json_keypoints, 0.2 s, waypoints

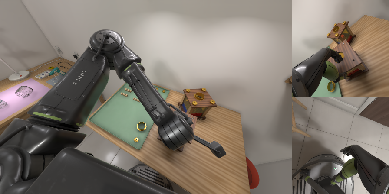R -63 -312 445, 37 52 -77, -37 -67 -64, 96, tips 15 -12 123, 21 106 124, 4 106 125, -13 107 122, -28 104 102. L 310 -47 1006, 2 -1 -100, -98 19 -2, 40, tips 15 -17 124, 23 -72 125, 6 -72 125, -10 -43 56, -22 -42 51. Base. Head 19 48. Camera 94 24 1424, 63 22 -74, 32 -95 0
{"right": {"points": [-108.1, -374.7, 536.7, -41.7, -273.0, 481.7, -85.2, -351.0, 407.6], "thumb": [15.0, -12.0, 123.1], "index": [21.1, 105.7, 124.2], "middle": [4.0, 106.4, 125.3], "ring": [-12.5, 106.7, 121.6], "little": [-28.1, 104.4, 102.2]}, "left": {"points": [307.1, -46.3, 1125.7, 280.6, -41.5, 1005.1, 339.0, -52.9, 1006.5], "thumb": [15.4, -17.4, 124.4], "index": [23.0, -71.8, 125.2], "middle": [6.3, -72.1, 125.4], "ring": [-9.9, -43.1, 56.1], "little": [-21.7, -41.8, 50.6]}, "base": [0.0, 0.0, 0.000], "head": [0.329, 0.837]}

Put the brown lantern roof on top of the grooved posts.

{"right": {"points": [-108.2, -374.6, 536.7, -41.7, -273.1, 481.6, -85.2, -351.1, 407.6], "index": [21.1, 105.6, 124.3], "ring": [-12.6, 106.7, 121.6]}, "left": {"points": [307.0, -46.1, 1125.8, 287.8, -42.8, 1005.3, 331.9, -51.3, 1006.4], "thumb": [16.4, -31.4, 122.4], "index": [23.0, -64.8, 124.2], "middle": [6.3, -65.1, 123.4], "ring": [-10.0, -43.4, 56.0], "little": [-21.4, -41.8, 50.5]}, "base": [0.1, -0.1, 0.000]}
